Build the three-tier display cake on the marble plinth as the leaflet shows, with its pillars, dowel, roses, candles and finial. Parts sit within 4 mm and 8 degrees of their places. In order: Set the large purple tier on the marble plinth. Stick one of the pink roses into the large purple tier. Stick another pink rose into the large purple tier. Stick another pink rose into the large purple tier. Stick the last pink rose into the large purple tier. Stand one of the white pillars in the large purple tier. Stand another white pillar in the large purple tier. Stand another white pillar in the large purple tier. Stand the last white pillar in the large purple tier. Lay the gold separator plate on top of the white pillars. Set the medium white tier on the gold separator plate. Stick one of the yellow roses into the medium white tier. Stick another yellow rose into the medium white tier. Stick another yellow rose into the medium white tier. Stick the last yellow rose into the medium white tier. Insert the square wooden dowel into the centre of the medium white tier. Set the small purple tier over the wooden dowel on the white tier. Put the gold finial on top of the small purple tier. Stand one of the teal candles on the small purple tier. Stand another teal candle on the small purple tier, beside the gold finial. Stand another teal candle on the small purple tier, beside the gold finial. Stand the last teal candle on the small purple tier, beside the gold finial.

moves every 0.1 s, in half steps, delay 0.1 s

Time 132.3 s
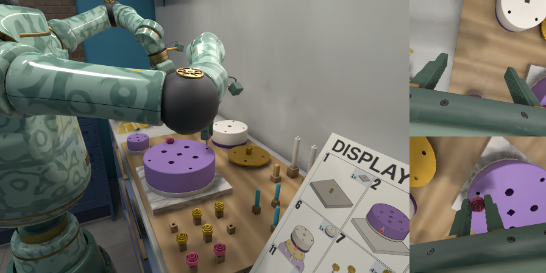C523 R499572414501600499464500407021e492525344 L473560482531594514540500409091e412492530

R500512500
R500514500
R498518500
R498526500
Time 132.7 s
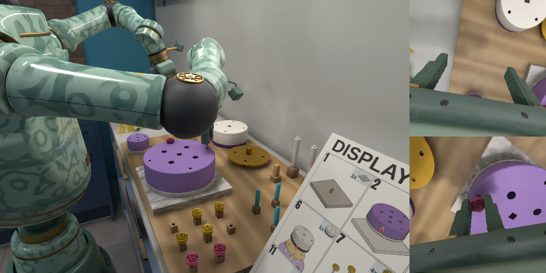C523 R499575414501600499463500407021e491527343 L473560482531594514540500409091e412492530

R500530500
R500520500
hold
hold
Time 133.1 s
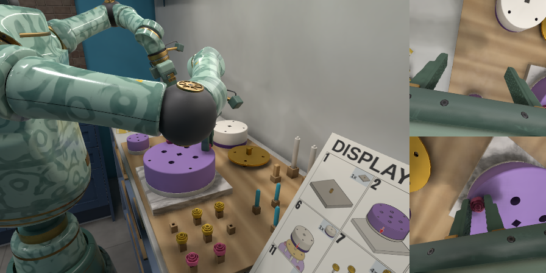C523 R500580414501600499463500407021e491530343 L473560482531594514540500409091e412492530

R498502500500500500513
hold
hold
hold
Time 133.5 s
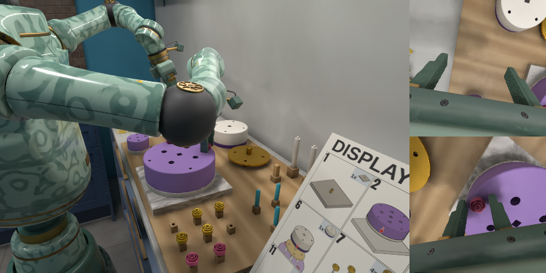C523 R499580414501600499463500407034e491530343 L473560482531594514540500409091e412492530

R500490500
R500474500
R501464482
R501466445
R505476414500500500503e490490419
